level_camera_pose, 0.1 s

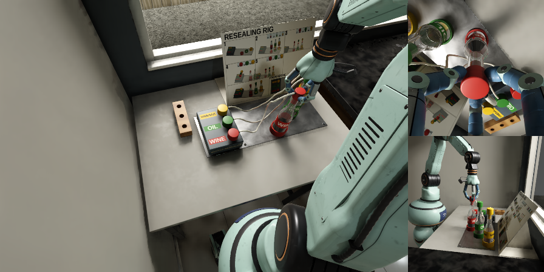R 313 473 449, 1 100 1, -81 1 -58, 26, tips 0 -22 145, 17 11 144, -19 10 144. Base. Head -17 59. Camera 698, 0 86 52, 100 0 0
R578618362501600501419501442026t500500500i500500500m500500500 B500500500 E500500

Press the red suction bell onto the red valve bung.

R578620362500600500419500442011t500523488i472484481m529483481
